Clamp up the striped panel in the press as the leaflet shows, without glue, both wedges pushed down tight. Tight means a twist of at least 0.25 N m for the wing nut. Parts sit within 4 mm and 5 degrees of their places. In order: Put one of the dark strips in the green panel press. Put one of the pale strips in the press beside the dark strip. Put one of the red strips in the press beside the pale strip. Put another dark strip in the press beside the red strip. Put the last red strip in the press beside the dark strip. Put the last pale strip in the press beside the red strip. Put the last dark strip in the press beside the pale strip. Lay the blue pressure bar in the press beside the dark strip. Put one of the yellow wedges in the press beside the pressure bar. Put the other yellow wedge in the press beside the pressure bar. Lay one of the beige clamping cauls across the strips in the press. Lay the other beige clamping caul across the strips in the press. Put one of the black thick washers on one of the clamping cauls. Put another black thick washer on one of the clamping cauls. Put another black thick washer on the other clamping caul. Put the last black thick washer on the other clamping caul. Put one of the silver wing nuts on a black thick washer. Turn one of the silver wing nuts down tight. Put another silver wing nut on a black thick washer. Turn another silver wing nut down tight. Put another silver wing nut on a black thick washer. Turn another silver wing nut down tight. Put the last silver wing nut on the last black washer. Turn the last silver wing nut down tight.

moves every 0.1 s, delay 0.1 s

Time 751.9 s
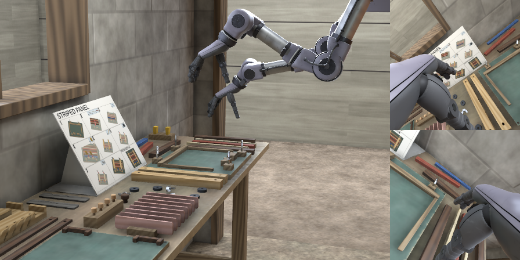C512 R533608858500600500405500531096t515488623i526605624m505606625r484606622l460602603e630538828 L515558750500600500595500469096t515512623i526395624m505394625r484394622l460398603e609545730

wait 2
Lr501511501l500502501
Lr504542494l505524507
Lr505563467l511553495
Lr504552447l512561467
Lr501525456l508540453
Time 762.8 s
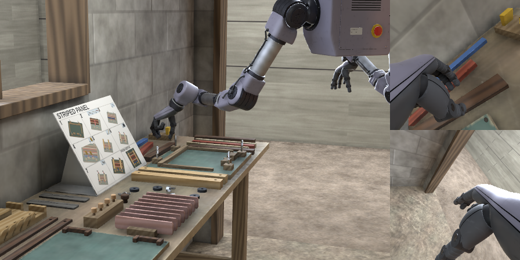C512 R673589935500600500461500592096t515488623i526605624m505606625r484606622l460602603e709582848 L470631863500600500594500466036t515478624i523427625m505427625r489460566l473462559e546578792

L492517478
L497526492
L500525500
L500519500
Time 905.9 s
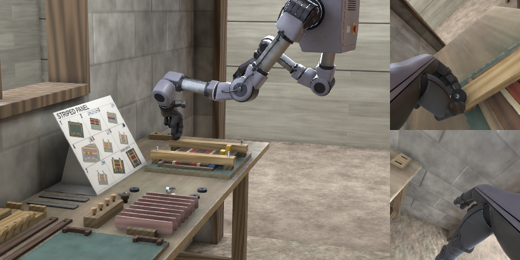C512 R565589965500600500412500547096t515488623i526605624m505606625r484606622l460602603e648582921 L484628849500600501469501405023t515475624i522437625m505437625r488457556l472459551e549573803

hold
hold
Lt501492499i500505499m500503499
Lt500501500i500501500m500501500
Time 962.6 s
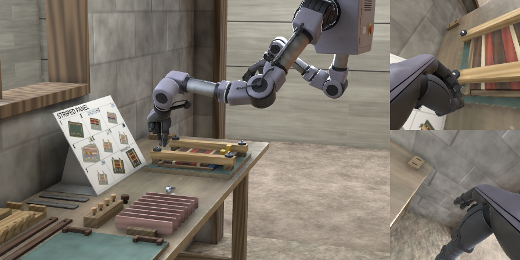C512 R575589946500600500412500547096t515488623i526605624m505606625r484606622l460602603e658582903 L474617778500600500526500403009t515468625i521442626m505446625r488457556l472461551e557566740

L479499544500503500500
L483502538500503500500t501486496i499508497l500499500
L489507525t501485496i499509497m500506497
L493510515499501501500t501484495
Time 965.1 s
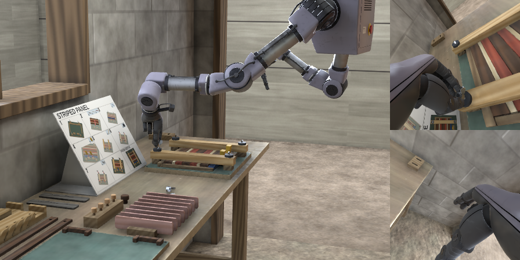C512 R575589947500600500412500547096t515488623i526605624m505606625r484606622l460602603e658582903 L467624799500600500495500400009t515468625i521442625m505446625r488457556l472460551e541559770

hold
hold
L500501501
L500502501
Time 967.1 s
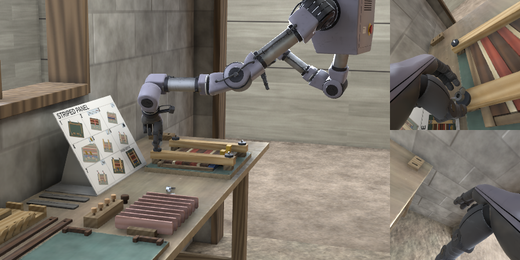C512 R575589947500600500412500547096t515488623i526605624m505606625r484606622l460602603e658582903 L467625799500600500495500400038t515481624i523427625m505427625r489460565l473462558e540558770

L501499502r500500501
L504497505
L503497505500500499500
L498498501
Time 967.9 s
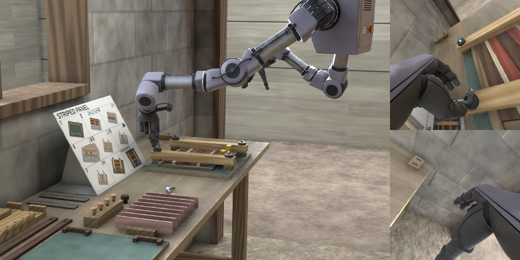C512 R574589947500600500412500547096t515488623i526605624m505606625r484606622l460602603e658582903 L463624803501600500501500400038t515480624i523427625m505427625r489460566l473462559e537555773

L500501519500490501500
L507501517500490501500t500496500
L514501513500491500500t500494499
L519501506500490500500
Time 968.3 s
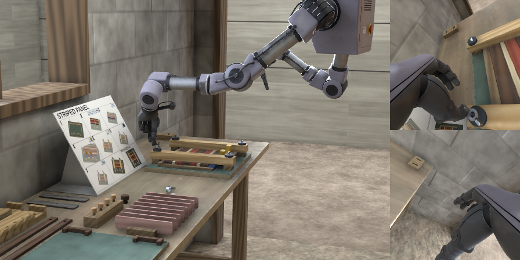C512 R574589946500600500412500547096t515488623i526605624m505606625r484606622l460602603e658582903 L464624809500600500516500401042t513484625i523427625m505427625r489460566l473462559e541559775

L520501497501490500500t503493499
L517502487501490500500t504496500
L509502480500490500500t504500501
L501502478500490499500t503503501
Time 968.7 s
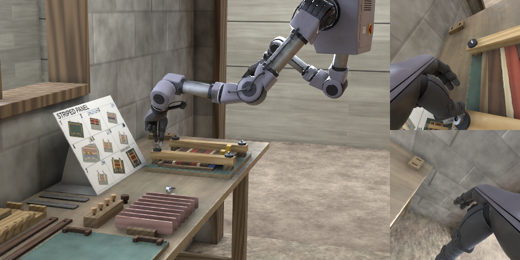C512 R575589947500600500412500547096t515488623i526605624m505606625r484606622l460602603e658582903 L470623807500600500530501405032t514474623i523427625m505427625r489460566l473462559e553570769

L492502479500490499500t502505501
L484501483500490500500t500507501
L479500491500490501500t499507501
L478499499500490501500t497507501
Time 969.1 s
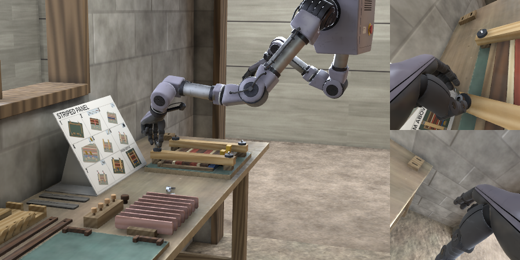C512 R575589947500600500412500547096t515488623i526605624m505606625r484606622l460602603e658582903 L466624800500600501544500410034t519477624i523427625m505427625r489460566l473462559e553570764

L481499508500490500500t496504500
L485499515500490500500t495501500
L493500519500491501500t496498499
L502500520500491501500t497495499
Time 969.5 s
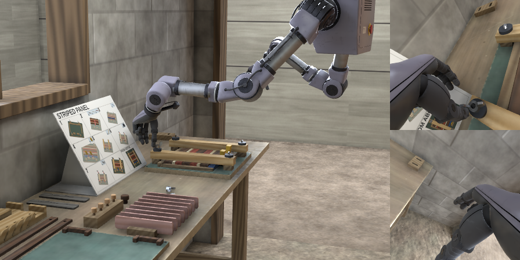C512 R574589946500600500412500547096t515488623i526605624m505606625r484606622l460602603e658582903 L458624804501600501557500418045t515487625i523427625m505427625r489460566l473462559e549567769

L511500516500490500500t499492499
L517500510500490500500t502491500
L520501503500490500500t505492500
L520502495500490500500t507494500
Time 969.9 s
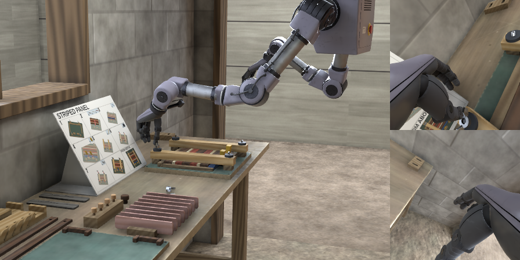C512 R574589946500600500412500547096t515488623i526605624m505606625r484606622l460602603e658582903 L462624808499600500569500427038t508480624i523427625m505427625r489460566l473462559e555572772

L517503488501490499500t509498500
L511504480500490499500t507503501
L500503477500490499500t504506501
L490502479500490500500t501508501
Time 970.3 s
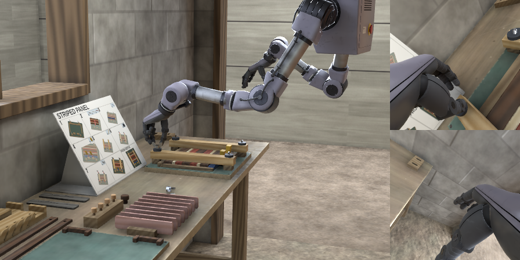C512 R575589947500600500412500547096t515488623i526605624m505606625r484606622l460602603e658582903 L467624802500600500579500438031t519473623i523427625m505427625r489460566l473462559e563577767

L484501485500490500500t498508501
L480500492499490500500t495507501
L479499501499491500500t494503500
L482499511500491501500t494499500
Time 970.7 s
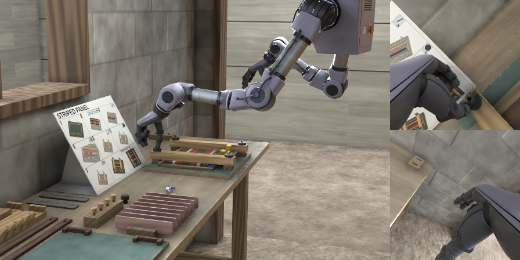C512 R575589947500600500412500547096t515488623i526605624m505606625r484606622l460602603e658582903 L460625797501600500587500451042t519484625i523427625m505427625r489460566l473462559e560575767

L489499516500490501500
L497500519500490501500t498494500
L505500518500490500500t500491499
L514500515500490500500t504491500
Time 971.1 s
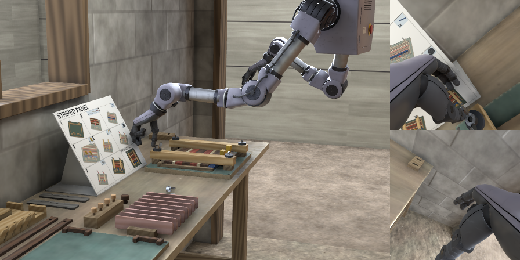C512 R574589946500600500412500547096t515488623i526605624m505606625r484606622l460602603e658582903 L456624802500600500593500465043t509485625i523427625m505427625r489460566l473462559e557573775

L520501509500490500500t506493500
L522502501501490500500t507496500
L520504491500490499500t506501500
L515504482500490499500t504504500
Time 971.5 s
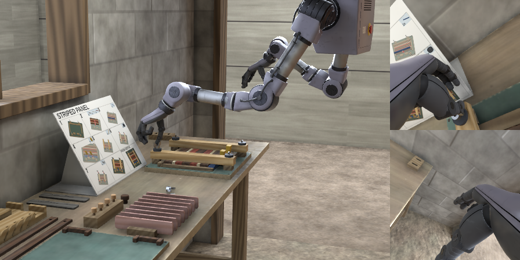C512 R574589947500600500412500547096t515488623i526605624m505606625r484606622l460602603e658582903 L463624805499600500598501479030t515472624i523427625m505427625r489460566l473462559e564578777

L506502479500490500500t502507501
L496502479500490500500t499508501
L492500484500492500500t497508501
Lt495506501
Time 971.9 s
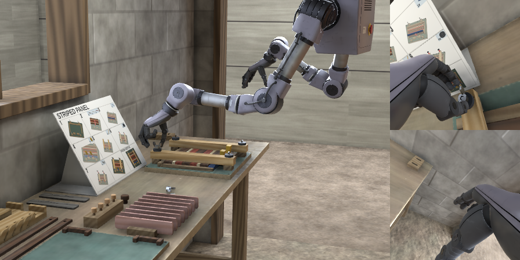C512 R575589947500600500412500547096t515488623i526605624m505606625r484606622l460602603e658582903 L464625797500600501600500494037t520479624i523427625m505427625r489460566l473462559e568580773

Lt495502500
Lt495499500
hold
L495500497499498500500t496497499
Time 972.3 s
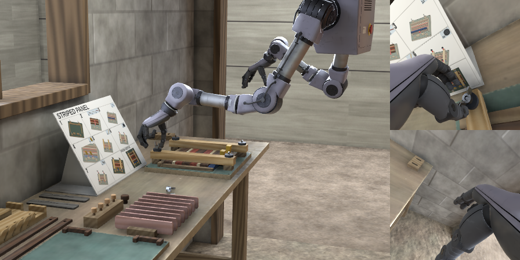C512 R575589947500600500412500547096t515488623i526605624m505606625r484606622l460602603e658582903 L464625796500600501600500495042t516484625i523427625m505427625r489460566l473462559e567579773

L488500493500494500500t497496499
L483500495500491500500t497495499
L481499502500491500500t498494499
L485499512500491500500t500493500
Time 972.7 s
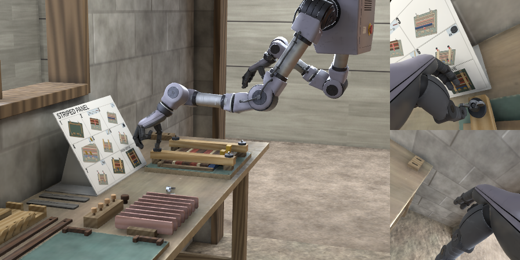C512 R575589946500600500412500547096t515488623i526605624m505606625r484606622l460602603e658582903 L459625794500600500600500505042t513484624i523427625m505427625r489460566l473462559e563577774

L492499517500490500500
L501500518500490501500t503493500
L509501517500490501500t504495500
L516502513500490500500t505498500
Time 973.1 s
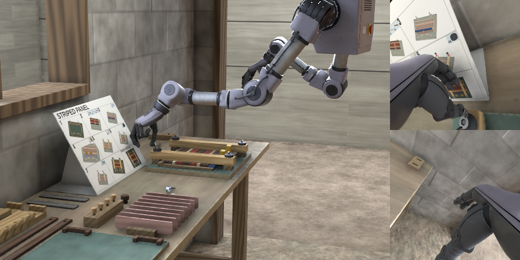C512 R574589946500600500412500547096t515488623i526605624m505606625r484606622l460602603e658582903 L456624799499600500598501519034t511476624i523427625m505427625r489460566l473462559e559574782

L522502506500490499500t505502500
L523502496500490499500t504505500
L520503487500490500500t502507501
L513503481500490500500t500508501
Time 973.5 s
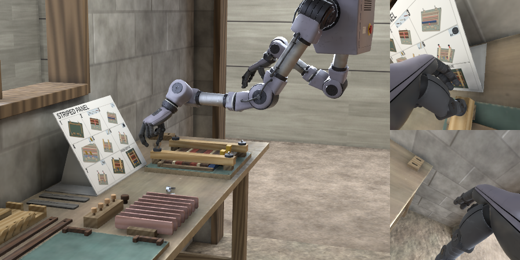C512 R574589947500600500412500547096t515488623i526605624m505606625r484606622l460602603e658582903 L464624801500600500594500534031t518473623i523427625m505427625r489460566l473462559e565577785

L504501477500490500500t498507501
L495500478499490500500t497506501
L488501482499490499500t496504500
L483500490500490499500t496500500
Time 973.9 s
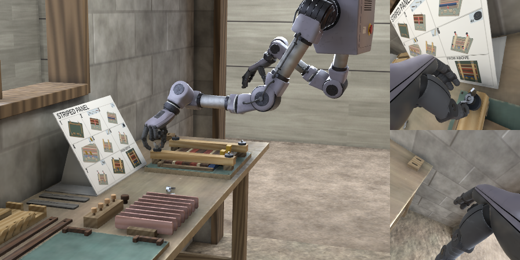C512 R575589947500600500412500547096t515488623i526605624m505606625r484606622l460602603e658582903 L465625792500600500588500548042t518484625i523427625m505427625r489460566l473462559e567578781

L481499498500491500500t496497500
L484499507500491501500t498493500
L490499514500490501500t500491499
L495499515500492501500t504491499
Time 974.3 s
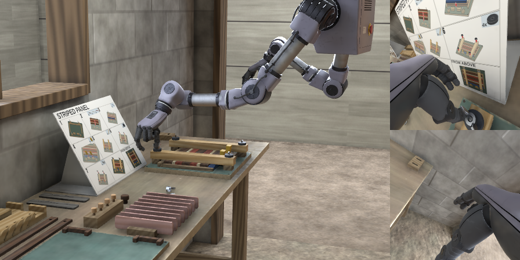C512 R575589946500600500412500547096t515488623i526605624m505606625r484606622l460602603e658582903 L459625791500600500580500560043t508485624i523427625m505427625r489460566l473462559e558573784

Lt508493500
L499495505t508496500
L499489501t509497501
L504486503t508500500
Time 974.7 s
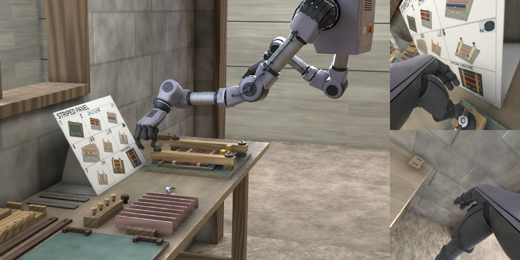C512 R575589946500600500412500547096t515488623i526605624m505606625r484606622l460602603e658582903 L458624793499600500577501564034t513476624i523427625m505427625r489460566l473462559e556571788

L516489507t505502500
L524495510500500499500t502503500
L525500510t498504501
L517501507t496503501
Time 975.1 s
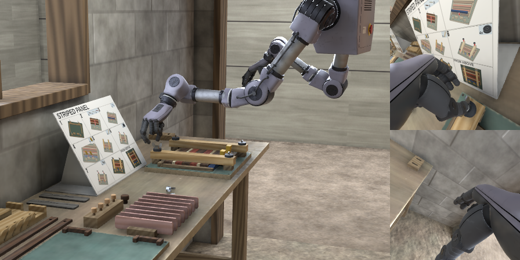C512 R575589947500600500412500547096t515488623i526605624m505606625r484606622l460602603e658582903 L465620797500600500577500564035t519477624i523427625m505427625r489460566l473462559e561574788

L508501503
hold
hold
hold
